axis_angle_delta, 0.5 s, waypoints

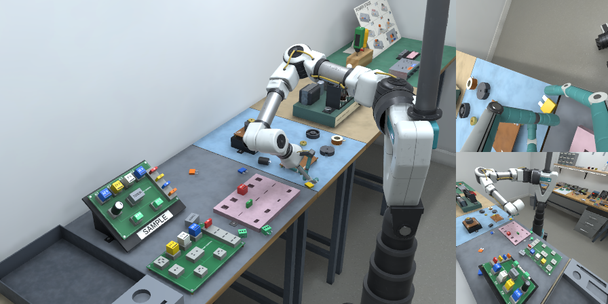R 257 -299 66, -50 -50 -71, 50 50 -71, 50, tips 0 37 172, 25 15 200, -25 14 200. Base. Camera 362 1317 1118, 11 -85 -52, -99 -11 -2

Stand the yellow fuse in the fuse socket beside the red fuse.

position: 0.2 -0.7 -1.4; rotation: 0.42 -0.57 -0.71 0.6; gripper: 4.7; thumb: 0.0 0.4 -0.3; index: -0.4 -0.2 0.0; middle: 0.4 -0.2 0.0
base: 0.0 -0.1 0.0
